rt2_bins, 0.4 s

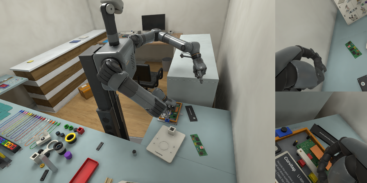R 382 105 29, 0 0 -100, 99 10 0, 0, tips 17 39 107, 24 50 108, 6 44 69, -13 41 61. L 564 149 314, 8 -4 -100, -39 92 -7, 0, tips 35 -77 94, 30 -110 121, 6 -40 64, -13 -37 59. Base. Camera 386 -788 877, -24 78 -58, 97 20 -12

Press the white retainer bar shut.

0 127 128 120 128 129 123 255 128 132 125 128 125 126 128 128 128 128 128 128 128 128 128 128 128 128 255 128 128 128 128 128 128 128 128 128 128 128 128 128 128 128
